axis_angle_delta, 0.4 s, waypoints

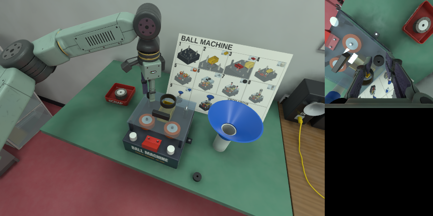R 570 -411 146, -1 0 -100, 97 25 -1, 36. Base. Camera 131 -409 556, 66 -7 -75, -8 -100 3

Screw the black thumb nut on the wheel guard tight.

position: 0.0 0.0 0.0; rotation: 0.01 -0.01 1.00 16.4
base: 0.0 0.0 0.0
